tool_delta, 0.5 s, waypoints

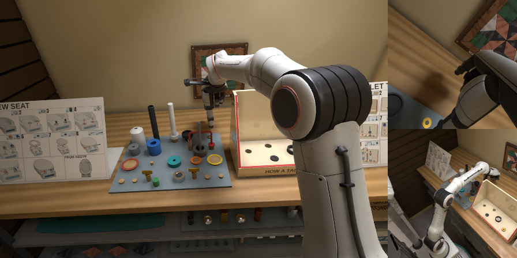R 45 439 790, -1 100 0, -6 0 100, 99, tips 21 -15 175, 22 148 176, 9 62 105, -14 57 94, -30 55 84. Base. Camera 531, -3 54 84, 100 5 0

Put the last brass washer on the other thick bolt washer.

R500498500500500500473t500519501i500480502m500500500r500500500l500500500 B500500500
